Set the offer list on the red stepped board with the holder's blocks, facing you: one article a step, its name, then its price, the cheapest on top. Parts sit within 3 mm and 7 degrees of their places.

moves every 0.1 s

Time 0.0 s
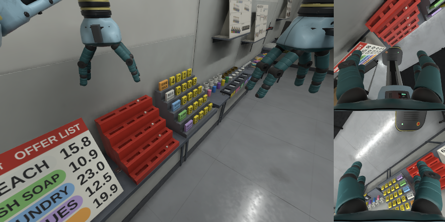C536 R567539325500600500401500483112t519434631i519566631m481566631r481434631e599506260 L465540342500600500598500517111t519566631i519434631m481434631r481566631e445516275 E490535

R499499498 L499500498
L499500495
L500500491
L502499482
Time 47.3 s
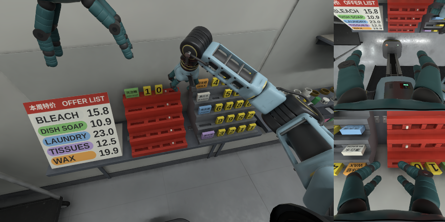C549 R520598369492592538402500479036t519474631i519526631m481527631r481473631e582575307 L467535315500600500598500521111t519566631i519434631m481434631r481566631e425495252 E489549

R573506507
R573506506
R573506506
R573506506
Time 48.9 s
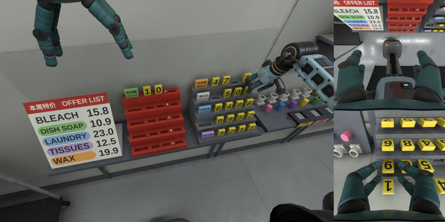C549 R601610381492592538402500479036t519474631i519526631m481527631r481473631e613569284 L466535315500600500598500521111t519566631i519434631m481434631r481566631e425496252 E489549

R501519502
R500513500
R499507499
hold
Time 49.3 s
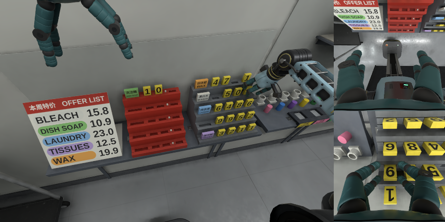C549 R601616382492592538402500480036t519474631i519526631m481527631r481473631e613571284 L467535315500600500598500521111t519566631i519434631m481434631r481566631e425496252 E489549

hold
hold
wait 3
R498498498
hold
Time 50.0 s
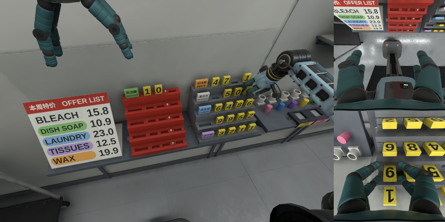C549 R601616382492592538402500480036t519474631i519526631m481527631r481473631e613571284 L467535315500600500598500521111t519566631i519434631m481434631r481566631e425496252 E489549

hold
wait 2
Rm500493500r500507500
hold
hold
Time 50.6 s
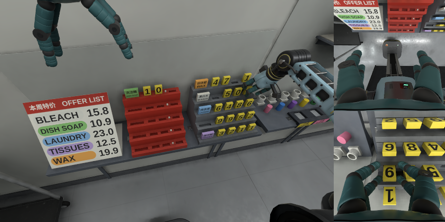C549 R601616381492592538402500480036t519474631i519526631m481524631r481476631e613571284 L467535315500600500598500521111t519566631i519434631m481434631r481566631e425496252 E489549

Rm500495500r500505499
Rm500493499r500507498
R499499499m500491498r500510497
Rm500489497r500513497
Rm500487496r500514496
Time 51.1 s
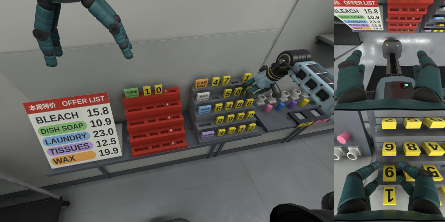C549 R601616382492592538402500480036t519474631i519526631m481522632r481479632e613571284 L467535315500600500598500521111t519566631i519434631m481434631r481566631e425496252 E489549

Rr500514496
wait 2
R499494498
R499487498
R500474496
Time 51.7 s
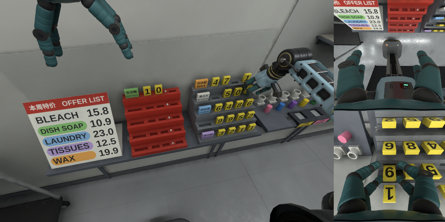C549 R601614381492592538402500480036t519474631i519526631m481522632r481479632e613571284 L467535315500600500598500521111t519566631i519434631m481434631r481566631e425496252 E489549

R499464491
R494459482
R486460475
R468468476
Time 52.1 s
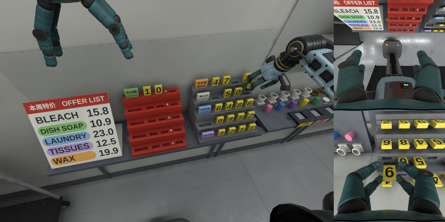C549 R599602376493592539402501480036t519474631i519526631m481522632r481479632e616567282 L467535315500600500598500521111t519566631i519434631m481434631r481566631e425496252 E489549

R450478480
R436486487
R430490490
R427491492
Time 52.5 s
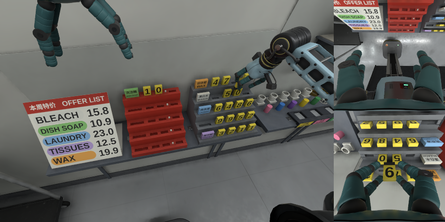C549 R579597372493592538402501480036t519474631i519526631m481522632r481479632e615567283 L466535315500600500598500521111t519566631i519434631m481434631r481566631e425496253 E489549

R427490492
R427491492
R427491492
R427491492
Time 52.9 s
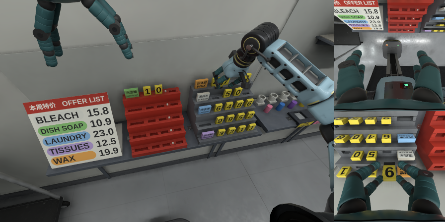C549 R556595370493592538402501480036t519474631i519526631m481522632r481479632e606571292 L467535315500600500598500521111t519566631i519434631m481434631r481566631e425495252 E489549

R426491492
R426491492
R426491492
R427491492
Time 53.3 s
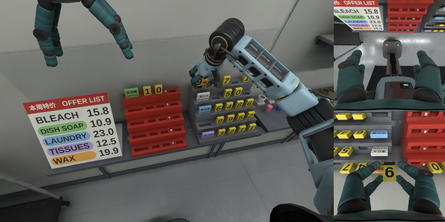C549 R533592368493592538402501480036t519474631i519526631m481522632r481479632e593573302 L467535315500600500598500521111t519566631i519434631m481434631r481566631e425495252 E489549

R429493494
R435499501
R444507509
R461517514
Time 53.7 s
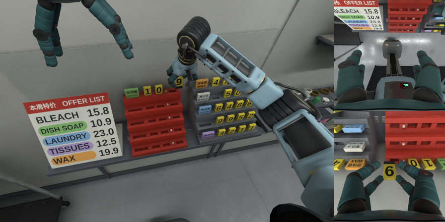C549 R513593369493592538402501480036t519474631i519526631m481522632r481479632e577572309 L467535315500600500598500521111t519566631i519434631m481434631r481566631e425495252 E489549

R477523515
R490523511
R497518507
hold
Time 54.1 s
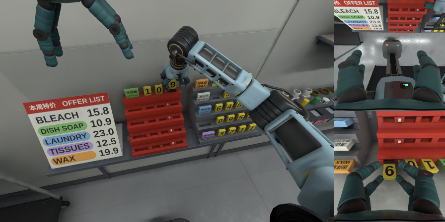C549 R509599373493592538402500480036t519474631i519526631m481522632r481479632e572574310 L467535315500600500598500521111t519566631i519434631m481434631r481566631e425495252 E489549

R500505500
hold
R500500499
hold
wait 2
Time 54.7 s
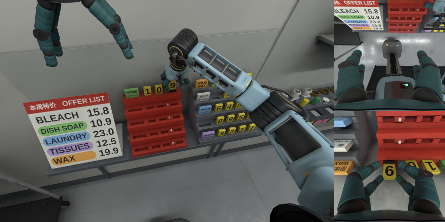C549 R509600373492592538402500480036t519474631i519526631m481522632r481479632e572574310 L467535315500600500598500521111t519566631i519434631m481434631r481566631e425495252 E489549

hold
R501500499
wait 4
R500499499
hold
R500500499
R500502499
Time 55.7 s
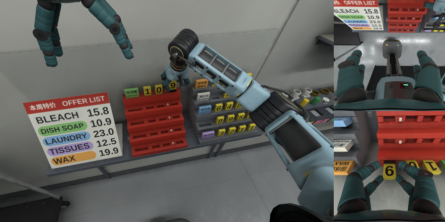C549 R509600373492592538402500480036t519474631i519526631m481522632r481479632e572574310 L467535315500600500598500521111t519566631i519434631m481434631r481566631e425495252 E489549

R500505499
R500506499
R500507499
R500507499
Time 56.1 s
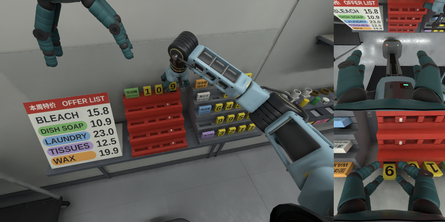C549 R509602373492592538402500480036t519474631i519526631m481522632r481479632e572575309 L467535315500600500598500521111t519566631i519434631m481434631r481566631e425495252 E489549

R500507499
hold
hold
hold
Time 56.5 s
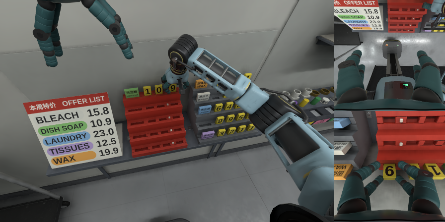C549 R509604373492592538402500480036t519474631i519526631m481522632r481479632e572576309 L467535315500600500598500521111t519566631i519434631m481434631r481566631e425495252 E489549

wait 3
R499501499
hold
hold
Rm500501500r500499500
Rm500508500r500492500
Rm500510500r500490500
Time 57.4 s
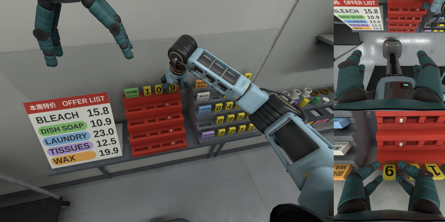C549 R509604374492592538402500480036t519474631i519526631m481524632r481476632e572576309 L467535315500600500598500521111t519566631i519434631m481434631r481566631e425495253 E489549

Rm500510500r500490500
Rm500502500r500498500
Rm500498500r500502500
Rm500496499r500504499
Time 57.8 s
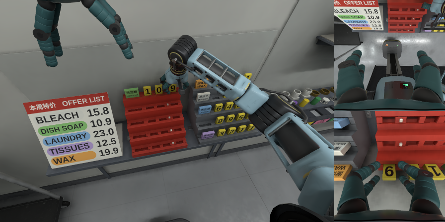C549 R509605373492592538402500480036t519474631i519526631m481530632r481470632e572576309 L467535315500600500598500521111t519566631i519434631m481434631r481566631e425495252 E489549

hold
hold
Rm500499500r500501500
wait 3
R500492498t500494500i500507500m500505500r500495500
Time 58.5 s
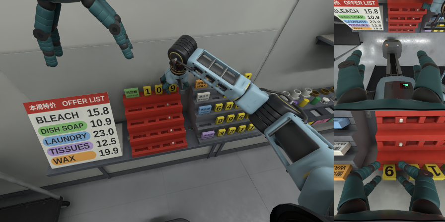C549 R509604373492592538402500480036t519474631i519526631m481527631r481473631e572576309 L467535315500600500598500521111t519566631i519434631m481434631r481566631e425495252 E489549

R501485496t500487500i500514500m500512500r500487500
R505479489m500512500r500488500
R511480480t500492500
R522496472
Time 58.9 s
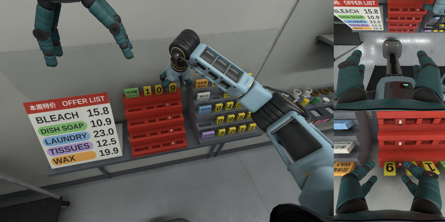C549 R510599371492592538402500480060t519462631i519538631m481538631r481462631e574575309 L467535315500600500598500521111t519566631i519434631m481434631r481566631e425495252 E489549

R531515467e541511483
R539531465
R542540464
R544544463
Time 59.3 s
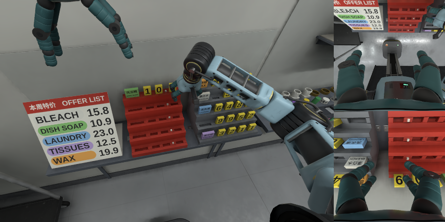C549 R521606361492592539402500480062t519461631i519539631m481539631r481461631e588579303 L467534315500600500598500521111t519566631i519434631m481434631r481566631e425495252 E489549

R543546462
R543546462
R543546462
R543545463
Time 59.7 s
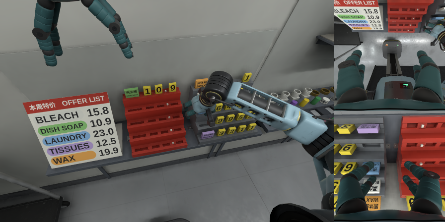C549 R533619351492592539402500480062t519461631i519539631m481539631r481461631e604581290 L467534315500600500598500521111t519566631i519434631m481434631r481566631e425495252 E489549

R541543464
R538541468
R533539473
R523538483
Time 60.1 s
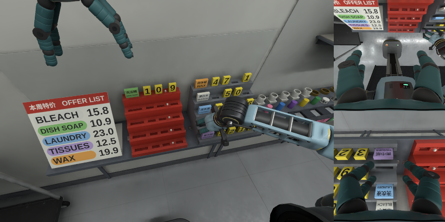C549 R547634340492592539402500480062t519461631i519539631m481539631r481461631e616576277 L467534315500600500598500521111t519566631i519434631m481434631r481566631e425496253 E489549

R514536493
R507532499
R502527501
R500519500
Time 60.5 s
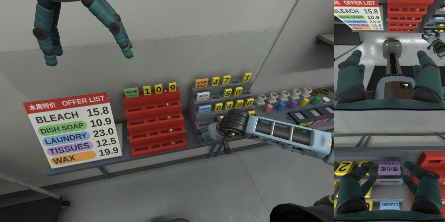C549 R551645338492592538402500480062t519461631i519539631m481539631r481461631e617577275 L467534315500600500598500521111t519566631i519434631m481434631r481566631e425496253 E489549

R499512500
R500506499
R500503499
hold
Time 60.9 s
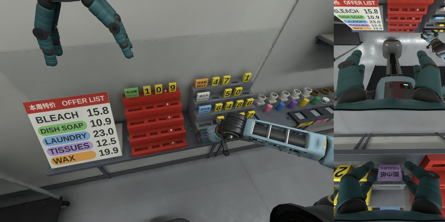C549 R551649339492592538402500480062t519461631i519539631m481539631r481461631e616578275 L467534315500600500598500521111t519566631i519434631m481434631r481566631e425496253 E489549

R499500499
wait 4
R499498499
hold
hold
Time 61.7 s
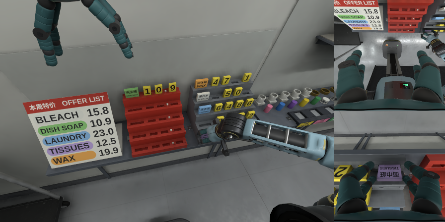C549 R551649339492592538402500480062t519461631i519539631m481539631r481461631e616579275 L467534315500600500598500521111t519566631i519434631m481434631r481566631e425496253 E489549

hold
Rm500493500r500506500
hold
Rm500494500r500506500
Rm500496500r500505500
Rm500493499r500508500
Rm500491499r500510499
Rm500489498r500512499
Rm500487498r500514498
Rm500485498r500515498
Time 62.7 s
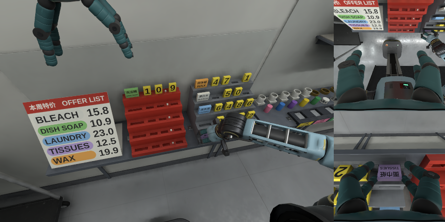C549 R551649339492592538402500480062t519461631i519539631m481535631r481466631e616579275 L467534315500600500598500521111t519566631i519434631m481434631r481566631e425496253 E489549

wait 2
R499494499
R499488498
R500475496
R500464492
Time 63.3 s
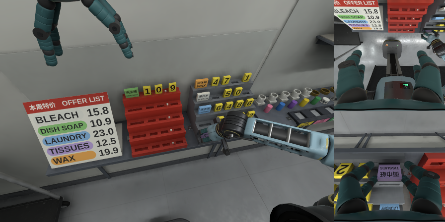C549 R551646338492592538402500480062t519461631i519539631m481535631r481466631e616577275 L467534315500600500598500521111t519566631i519434631m481434631r481566631e425496253 E489549

R495457485
R488457480
R472461485e493502513
R456466494
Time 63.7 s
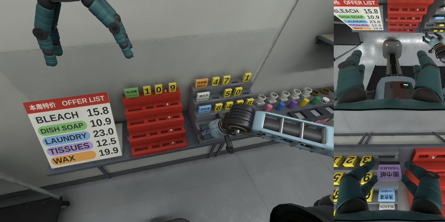C549 R548632334492592538402500480062t519461631i519539631m481535631r481466631e618573275 L467534315500600500598500521111t519566631i519434631m481434631r481566631e425496253 E489549

R442470503
R436472508
R433473510
R432473510
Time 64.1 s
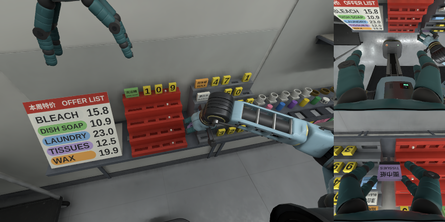C549 R529623336492592538402500480062t519461631i519539631m481535631r481466631e604584288 L467534315500600500598500521111t519566631i519434631m481434631r481566631e425496253 E489549

R432473509
R433473510
R433473510
R433474510
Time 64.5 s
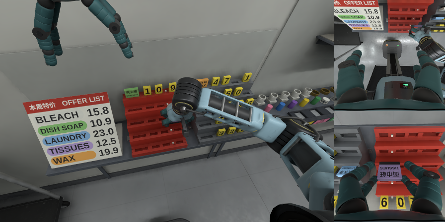C549 R508615339493592537402501480062t519461631i519539631m481535631r481466631e582588301 L467534315500600500598500521111t519566631i519434631m481434631r481566631e425495253 E489549

R433473510
R433474510
R433474510
R434476512
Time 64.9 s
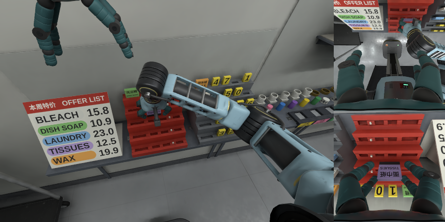C549 R487607343493593537402501480062t519461631i519539631m481535631r481466631e560583308 L467534315500600500598500521111t519566631i519434631m481434631r481566631e426495252 E489549

R441484518
R451495523
R466509524
R480519521
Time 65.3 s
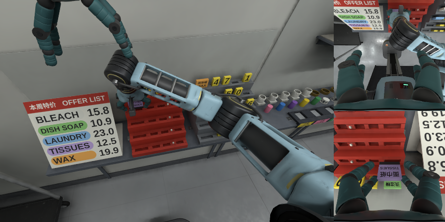C549 R470604350494593537402501480062t519461631i519539631m481535631r481466631e543576308 L467534315500600500598500521111t519566631i519434631m481434631r481566631e426495252 E489549

R491521514
R498517508
R501511504
hold
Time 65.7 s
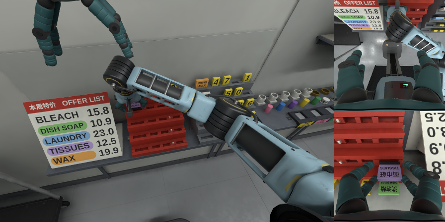C549 R467610353493592538402501480062t519461631i519539631m481535631r481466631e541577307 L467534315500600500598500521111t519566631i519434631m481434631r481566631e426495252 E489549

R501502500
hold
hold
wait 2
R502500499
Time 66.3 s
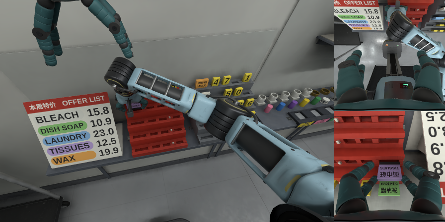C549 R467611353492592538402500480062t519461631i519539631m481535631r481466631e541578307 L467534315500600500598500521111t519566631i519434631m481434631r481566631e426495252 E489549

hold
R502500499
hold
hold
R501499499
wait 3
R501501499
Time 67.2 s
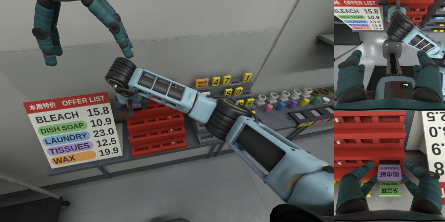C549 R467611354492592538402500480062t519461631i519539631m481535631r481466631e542578307 L467534315500600500598500521111t519566631i519434631m481434631r481566631e426495252 E489549

R501503499
R501505499
R501506499
R501507499
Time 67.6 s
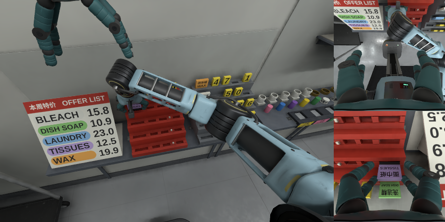C549 R467612354492592538402500480062t519461631i519539631m481535631r481466631e542578307 L467534315500600500598500521111t519566631i519434631m481434631r481566631e426495252 E489549

R501507499
R500507499
R500507499
R500505499
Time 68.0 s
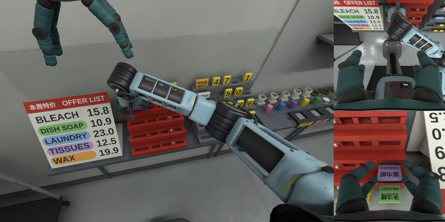C549 R467615354492592538402500480062t519461631i519539631m481535631r481466631e542579307 L467534315500600500598500521111t519566631i519434631m481434631r481566631e426495252 E489549

hold
hold
hold
Rm500501500r500499500
Rm500513500r500487500
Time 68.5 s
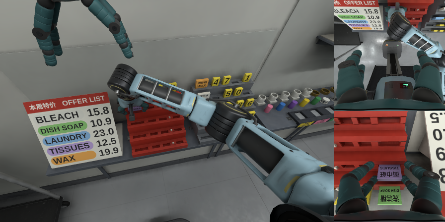C549 R467616354492592538402500480062t519461631i519539631m481535631r481465632e542580307 L467534315500600500598500521111t519566631i519434631m481434631r481566631e426495252 E489549

Rm500515499r500484499
Rm500516499r500484499
Rm500505499r500495499
Rm500498500r500502500
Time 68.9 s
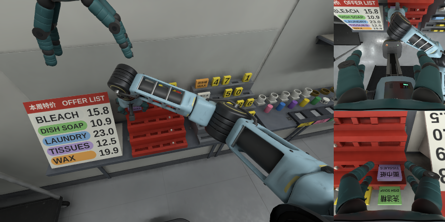C549 R467616354492592538402500480062t519461631i519539631m481550631r481450631e542580307 L467534315500600500598500521111t519566631i519434631m481434631r481566631e426495252 E489549

Rm500495500r500505500
Rm500495500
Rr500503500
hold
hold
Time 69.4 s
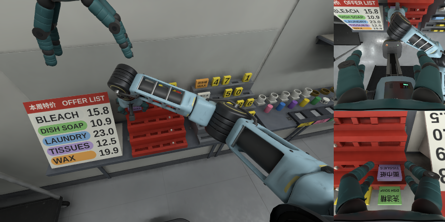C549 R467616354492592538402500480062t519461631i519539631m481544631r481455631e542580307 L467534315500600500598500521111t519566631i519434631m481434631r481566631e426495252 E489549

R501492498t500512500i500488500m500488500r500512500
R503484497m500487500r500512500
R510474494t500511500i500488500m500487500r500512500
R520469493i500494500m500489500r500512500
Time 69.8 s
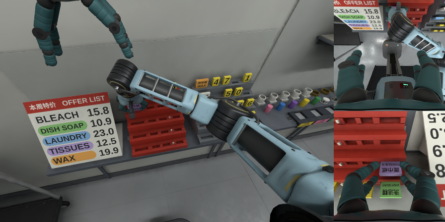C549 R469610353492592538402500480040t519473631i519528631m481532631r481467631e543579307 L467534315500600500598500521111t519566631i519434631m481434631r481566631e426495252 E489549

R538473499t500504499i500494499m500495500r500505500
R554481507t500512497i500483495m500484497r500516497
R566488514t500503499i500496499m500497499r500503499
R572492518t500498501i500503501m500499501r500501501
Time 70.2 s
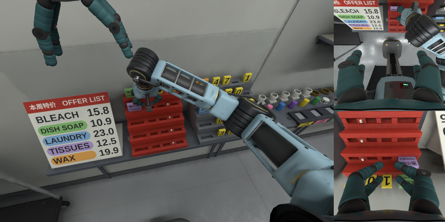C549 R485604355492592538402500479023t519480630i519518629m481522630r481477630e555579310 L467534315500600500598500521111t519566631i519434631m481434631r481566631e426495252 E489549

R574492520i500508502r500497501
R574493520t500496501r500498501
R574493520m500501500
R574493520
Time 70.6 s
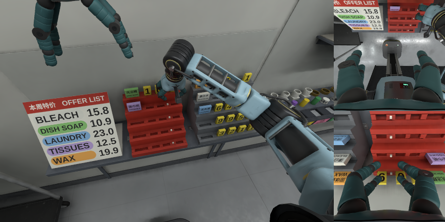C549 R505602361492592538402500479034t519475631i519525631m481526631r481475631e573579308 L467534315500600500598500521111t519566631i519434631m481434631r481566631e425495252 E489549

R574493520
R574493520
R573493520
R572493519
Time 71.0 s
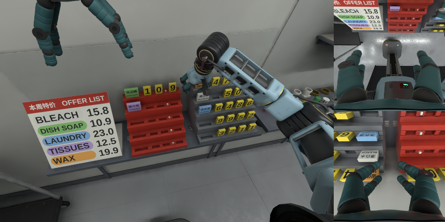C549 R532600369492592538402500479035t519474631i519525631m481526631r481474631e589577303 L467534315500600500598500521111t519566631i519434631m481434631r481566631e425495252 E489549

R572493519
R572493519
R573493520
R573492520
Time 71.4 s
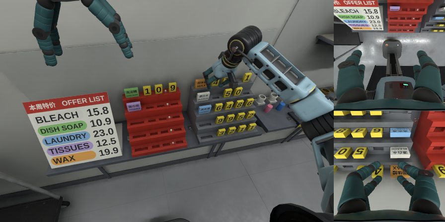C549 R555598376492592538402500479035t519474631i519525631m481526631r481474631e600574297 L467534315500600500598500521111t519566631i519434631m481434631r481566631e425495252 E489549

R572492520
R572492519
R571492519
R570493519
